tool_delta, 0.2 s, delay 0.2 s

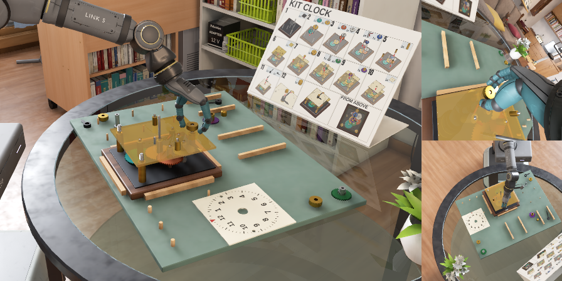R -25 553 1051, -1 100 0, 91 1 -41, 33, tips 12 17 104, 20 62 106, 6 63 105. Base. Camera 649, 1 49 87, 100 -3 0

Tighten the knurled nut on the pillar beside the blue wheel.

R500501498498500389499t500500500i500500500m500500500 B500500500
